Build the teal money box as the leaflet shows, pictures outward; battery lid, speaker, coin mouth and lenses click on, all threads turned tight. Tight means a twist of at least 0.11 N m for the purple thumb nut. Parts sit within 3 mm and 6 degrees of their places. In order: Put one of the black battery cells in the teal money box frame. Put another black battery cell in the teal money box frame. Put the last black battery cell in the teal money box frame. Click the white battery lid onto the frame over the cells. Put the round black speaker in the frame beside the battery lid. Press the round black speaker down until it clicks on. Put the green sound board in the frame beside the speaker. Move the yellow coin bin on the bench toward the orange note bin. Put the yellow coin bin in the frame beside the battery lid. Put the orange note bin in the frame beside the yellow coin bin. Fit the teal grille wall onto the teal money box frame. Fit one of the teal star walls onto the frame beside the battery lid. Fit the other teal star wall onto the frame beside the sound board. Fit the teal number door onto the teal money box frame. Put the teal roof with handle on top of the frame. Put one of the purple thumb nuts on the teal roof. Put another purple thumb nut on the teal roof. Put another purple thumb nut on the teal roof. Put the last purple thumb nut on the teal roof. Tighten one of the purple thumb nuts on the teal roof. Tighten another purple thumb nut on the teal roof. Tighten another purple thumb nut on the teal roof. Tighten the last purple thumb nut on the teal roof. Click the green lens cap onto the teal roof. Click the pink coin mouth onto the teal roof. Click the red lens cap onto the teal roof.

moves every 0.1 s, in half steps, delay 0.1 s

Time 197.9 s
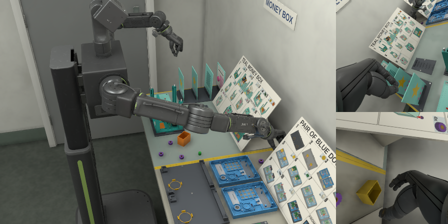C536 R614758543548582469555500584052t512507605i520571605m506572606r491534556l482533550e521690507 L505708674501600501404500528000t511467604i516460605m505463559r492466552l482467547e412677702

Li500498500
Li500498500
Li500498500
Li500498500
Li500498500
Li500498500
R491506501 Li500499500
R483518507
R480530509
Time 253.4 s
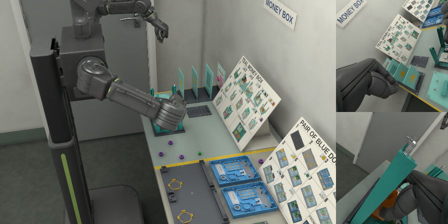C536 R487756604480597514480482596050t512507604i519570605m506570605r491536547l482535543e495687510 L487693683501600501405500530000t511467604i516460605m505463559r492466552l482467547e395662713

R500502500492496506500 Li500498500
R500502503486492512500e509500530 Li500498500
R498504504483490514500 Li500498500
R498504504481488515500 Li500498500
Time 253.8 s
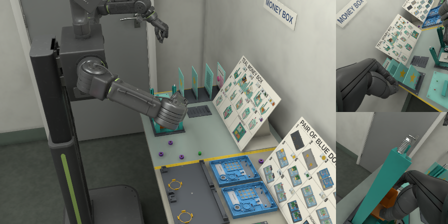C536 R487757605474596506477487597050t512507604i519570605m506570605r491536547l482535543e496687513 L487693683501600501405500530000t511467604i516460605m505463559r492466552l482467547e395662713

R500504503482490513500 Li500498500
R498502501487492509500 Li500498500
Li500498500
Li500498500
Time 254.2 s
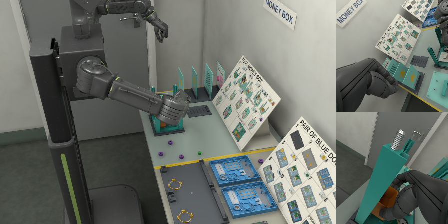C536 R486757605469595498474493596050t512507604i519570605m506570605r491536547l482535543e497687518 L487693683501600501405500530000t511467604i516460605m505463559r492466552l482467547e395662713

Li500498500
Li500498500
Li500498500
Li500498500
Li500498500
Li500498500
Li500498500
Li500498500
Li500498500
Ri500492500m499493500 Li500498500
Li500498500
Li500498500
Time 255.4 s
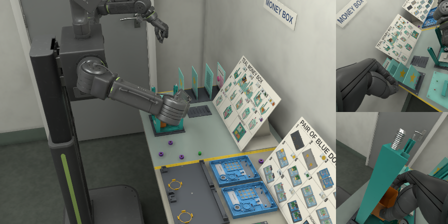C536 R486757605469595498473494596050t512507604i520570605m506570605r491536547l482535543e497687518 L487693683501600501405500530000t511467604i516460605m505463559r492466552l482467547e395662713

Li500498500
Li500498500
Li500498500
Li500498500
Li500498500
R500502500 Li500498500
R500510500496498501500 Li500498500
R500516500 Li500498500
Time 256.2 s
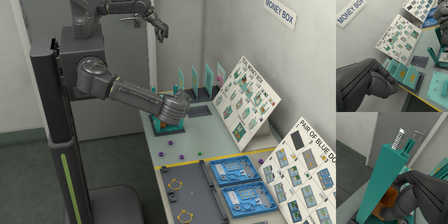C536 R486758605469595498473494596050t512508604i520570605m505570606r491536547l482535543e497687518 L487693683501600501405500530000t511467604i516460605m505463559r492466552l482467547e395662713

R499520498 Li500498500
R499516498 Li500498500
Li500498500
R500510500 Li500498500
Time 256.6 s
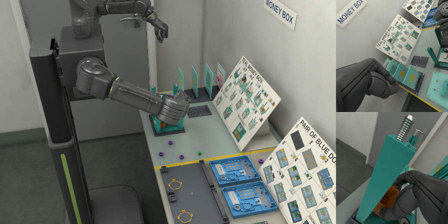C536 R486759605470595497474495596049t512507604i520569605m505569605r491536547l482535543e497688519 L487693683501600501405501530000t511467604i516460605m505463559r492466552l482467547e395662713

Li500498500
Li500498500
Li500498500
Li500498500
Lt501497499i500499500
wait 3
Li500499500
Lm500500499
Lr500500499l500499499
R500500500497496510500
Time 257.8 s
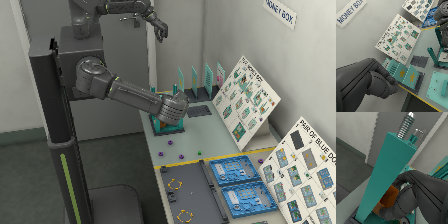C536 R486760605471596497474495596049t513507604i520569605m506569605r491536547l482535543e497688519 L487693683501600501405501530000t510467604i516460605m505463558r492466552l482467547e395662713

R500490500496494512500
R501486502
R498488501497496510500
hold
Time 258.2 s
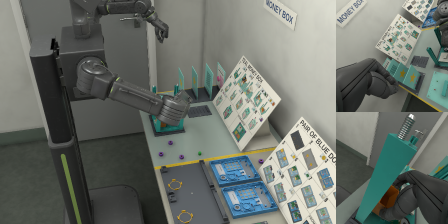C536 R487758605467594496472494596049t512507604i520569605m505570606r491536547l482535543e497688519 L487694683500600501405500530000t510467604i516460605m505463558r492466551l482466546e395662713

hold
hold
hold
hold
hold
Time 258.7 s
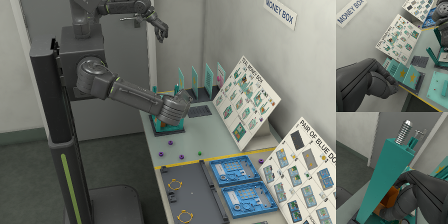C536 R486758605466594495472495596049t512508604i520569605m505570606r491536547l482535543e497688519 L487693683501600501405500530000t510467604i516460605m505463558r492466551l482466546e395662713

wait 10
R500500497500500497500
R499502496501500494500
R500504493501496494500t500516498i500492499m500492498 Lt501497499
R500506493500492497500
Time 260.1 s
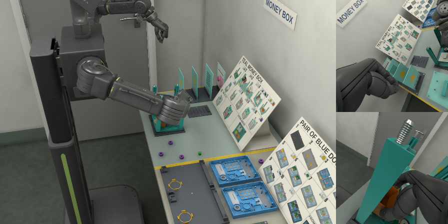C536 R487758605468595496472495596049t512508604i520569605m505570606r491536547l482535543e497688519 L487693683501600501405500530000t510467604i516460605m505463558r492466551l482466546e395662713

R502506496500494500500
R503506500500500503500e501500509 Li501499500
R501504502500508503500 Li501499499
R498504504500512503500 Li500499499
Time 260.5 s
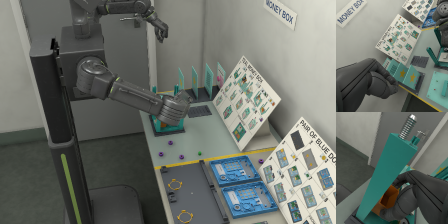C536 R487759605469595496471495595049t512507604i520569605m506569605r491536547l482535543e497688519 L487693683501600501405500530000t510467604i517460605m505463558r492466551l482466546e395662713

R497504502500506503500 Lt501497499
R493504500500496503500
R493504497500488503500 Li500499500
R495504493500488503500
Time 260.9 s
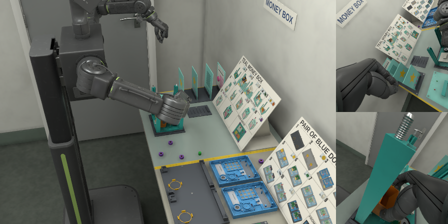C536 R486759605469595497473495596049t512507604i520569605m506569605r491536547l482535543e497688519 L487693683501600501405500530000t510467604i516460605m505463558r492466551l482466546e395662713

R498504494500498503500
R503504493497506502500
R505506497497508502500
R506506498498502504500t502517499m499493499
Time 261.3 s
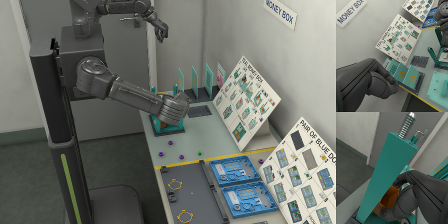C536 R486759605470595497473495596049t512507604i520569605m506569605r491536547l482535543e497688518 L487693683501600500405501530000t510467604i517460605m505463558r492466551l482466546e395662713

R504506502500494503500
R502506503500488503500
R500506503498492504500
R498508501496498505500
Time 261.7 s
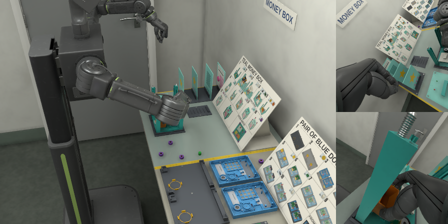C536 R487759605470595498472494596049t513508604i521569605m505569605r491536547l482535543e497689519 L487693683501600501405501530000t510467604i517460605m505463558r492466551l482466546e395662713

R497508500
R499508498496500505500
Li500498500
Li500498500
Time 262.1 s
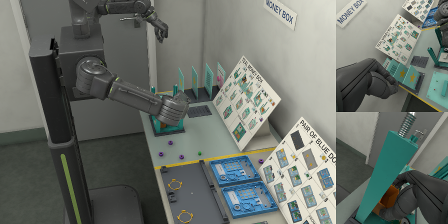C536 R486760605471596498473494596049t512507604i521569605m505569605r491536547l482535543e497688519 L487693683501600501405500530000t510467604i517460605m505463558r492466551l482466546e395662713

Li500498500
Li500499500
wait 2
R500514500498498504500t500508500i499496500m500496500
R499524498t499500500i500499500m500499500
R499530498498500501500t500499500i500501500m500501500 Li500498500
R500534497 Li500498500
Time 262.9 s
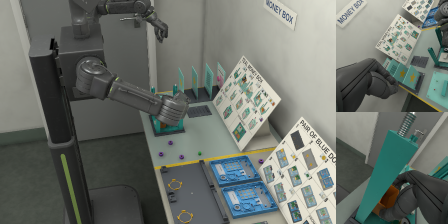C536 R486760605472596498474494596051t512505604i520569605m506569604r491536547l482535543e497689518 L486693683501600501405501530000t510467604i516460605m505463558r492466551l482466546e395662713

R502530499t500501500i500502500m499503501 Li500498500
R503526498496496508500t500501500i500503500m499505502 Li500498500
Rt500497500i500509500m499510504r500499502l500500501 Li500499500
Ri500510500m498511504r500498503l501498503
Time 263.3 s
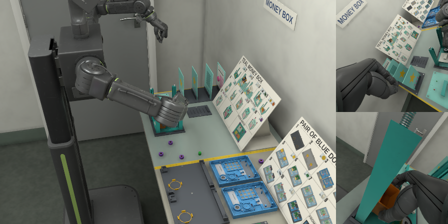C536 R486762605474597500474493596052t513504604i521569605m507568601r491536547l482535543e496690518 L486693682501600501405501530000t510467604i516460605m505463558r492466551l482466546e395662713

Ri499511500m498513505r500498505l500498504
Rt500500501i499512499m497514505r500499503l500499502
Rt500501500i499512499m497515505l500500501 Li500498500
Ri499513499m496516505r500500502l501500501 Li500498500
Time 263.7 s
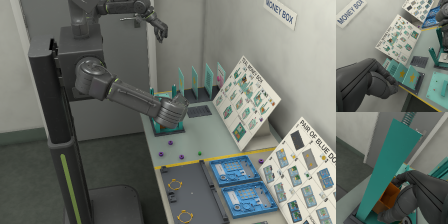C536 R486762604474596501473492596057t513501605i520572605m507570602r491534551l481533547e496690517 L486693682501600501405501530000t510467604i516460605m505463558r492466551l482466546e395662713

Ri499513499m496517505 Li500498500
R498524504492500506500i499513499m495516505 Li500498500
R499522506491500501500i499513498m494516504r500500502l500500501 Li500498500
R497522507493500497500i499513498m494516503l500500501 Li500498500
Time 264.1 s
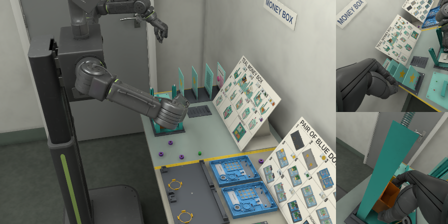C536 R487762604473596502474491596058t513502604i520574606m507572604r491534553l482533548e496690517 L486693682501600501405501530000t510467604i516460605m505463558r492466551l482466546e395662713

R496522508493498493500i500513497m493516502r500500502l500500501e507492517 Li500499500
R493522507493500490500m493516502l500500501e510486518
R493520507494500487500i500513497m492517502l500500502
R493518507494500487500m492517502
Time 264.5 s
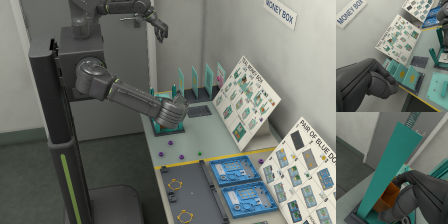C536 R486762604477597503473491596058t513502604i519575605m507572605r491534555l482533549e497688516 L487693682501600501405500530000t510467604i516460605m505463558r492466551l482466546e395662713

R496516508494500487500m492518501
R497512510494502487500i502513498m492518501 Li500498500
R497504510m492518501 Li500498500
R497492510494502495500i503513498m492519500 Li500498500
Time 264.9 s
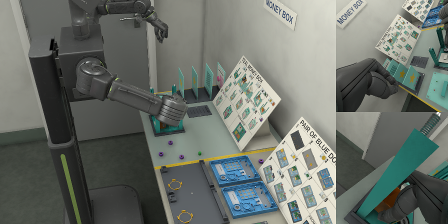C536 R486761603484599503472493596059t513503604i518576605m505573606r491534555l482533550e498685516 L487693682501600501405500530000t510467604i516460605m505463558r492466551l482466546e395662713

R500480510i502503500m494520500 Li501498500
R497472507i500492502m494521499 Li501498500
R498476504i499489502m497520498 Li500498500
Rm505492499 Li500498500
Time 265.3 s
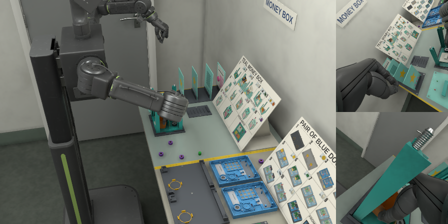C536 R486758605486599501473495596071t513502604i521582605m497591606r491534555l482533550e499682517 L487694683500600500405500530000t510467604i517460605m505463558r492466551l482466546e395662713

Rm507485500 Li500498500
Rm506485500 Li500499500
Rm504493500
hold
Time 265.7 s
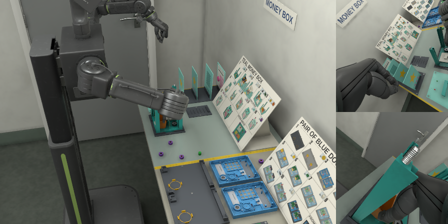C536 R486757605486599501473496596062t513503604i520577605m504578605r491534555l482533550e499681517 L487693683501600501405500530000t510467604i517460605m505463558r492466551l482466546e395662713

Rm501499500 Lt501498499i500497500
Lt500508501i500485503m500501509
Lt500522503i502468504m499494529r500500501
R498500497 Lt501539500i504453499m499470544r500500502l500500501
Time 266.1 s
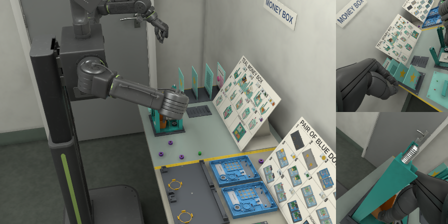C536 R486757605486599500473496596061t513502604i520577605m505576605r491534555l482533550e499681517 L487693683501600501405500530004t510474605i517450607m505465568r492466551l482466546e395662713

Lt502536498i504463497m500450538r500500503
Lt502524497i502479496m501456520r500500502
Lt501513497i501488496r500500502l500500501
Lm501487500l500500501
